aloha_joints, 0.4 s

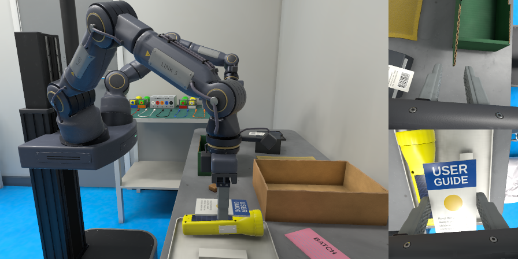R joints 28 47 -5 62 -15 61 -25, 530 -504 109, 0 0 -100, 1 -100 0, 62. L joints 19 47 24 65 -8 71 -89, 592 188 206, 0 -50 -87, -100 0 1, 30. Torso joints 492. Camera 507 -1002 395, -7 97 -24, 100 7 0
[0.325, 0.828, 0.412, 1.138, -0.133, 1.231, -1.558, 0.27, 0.482, 0.814, -0.092, 1.084, -0.262, 1.070, -0.442, 0.56, 0.492]

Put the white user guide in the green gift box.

[0.325, 0.828, 0.412, 1.138, -0.133, 1.231, -1.558, 0.27, 0.276, 0.693, -0.124, 1.397, -0.305, 0.947, -0.208, 0.53, 0.492]
